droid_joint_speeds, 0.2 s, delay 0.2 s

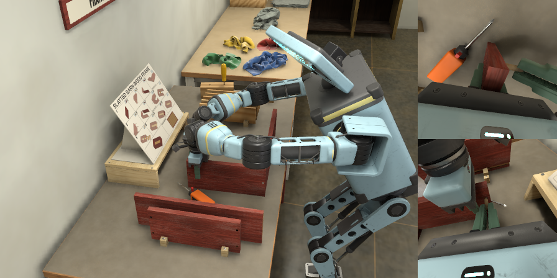R joints 102 15 -75 60 117 -47 -58, 658 59 112, 13 85 -50, 99 -14 1, 6. L joints 123 15 -104 63 -81 80 40, 628 107 71, 0 0 -100, -13 -99 0, 19. Torso joints 367. Base. Camera 431 1433 1117, 9 -83 -55, -100 -9 -3

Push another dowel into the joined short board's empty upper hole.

[0.00, -0.06, 0.01, -0.07, -0.01, 0.00, -0.01, 1.00, 0.00, 0.00, 0.00, 0.00, 0.00, 0.00, 0.00, 1.00, 0.000, 0.000, 0.000, 0.00]
